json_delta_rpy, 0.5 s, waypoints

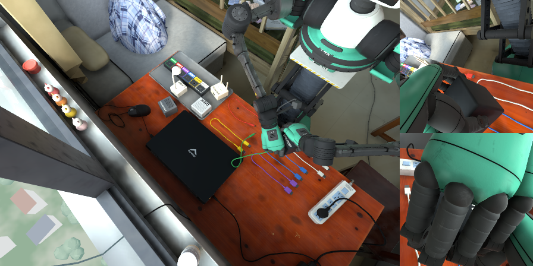R 503 112 96, -23 23 -95, 64 76 2, 0, tips 11 41 105, 18 57 109, 6 45 63, -10 44 56, -22 42 50. L 467 133 148, -2 0 -100, 64 77 -1, 58, tips 28 -12 124, 23 -87 125, 5 -84 126, -12 -80 122, -26 -79 109. Base. Camera 906 104 878, -26 -31 -91, -71 70 -3

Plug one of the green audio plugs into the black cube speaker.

{"right": {"position": {"x": 4.2, "y": -3.4, "z": 0.5}, "rotation": {"roll": -0.7, "pitch": -1.1, "yaw": 0.3}, "grip": 0.01, "thumb": {"thumb_x": 1.0, "thumb_y": 0.0, "thumb_z": 0.0}, "index": {"index_x": 0.0, "index_y": -1.0, "index_z": 0.0}, "middle": {"middle_x": 0.0, "middle_y": -0.2, "middle_z": -0.6}, "ring": {"ring_x": -0.1, "ring_y": 0.0, "ring_z": 0.1}, "little": {"little_x": 0.3, "little_y": 0.0, "little_z": 0.0}}, "left": {"position": {"x": 7.1, "y": -1.2, "z": 0.5}, "rotation": {"roll": -0.1, "pitch": -1.8, "yaw": 1.6}, "grip": 0.46, "thumb": {"thumb_x": -4.7, "thumb_y": -55.9, "thumb_z": -23.0}, "index": {"index_x": -2.1, "index_y": 38.4, "index_z": -8.7}, "middle": {"middle_x": 0.2, "middle_y": 17.0, "middle_z": -3.5}, "ring": {"ring_x": 0.5, "ring_y": 8.7, "ring_z": -1.8}, "little": {"little_x": -2.0, "little_y": 0.0, "little_z": 0.0}}, "base": {"forward": -0.1, "left": 0.1, "turn_left": 0.0}}
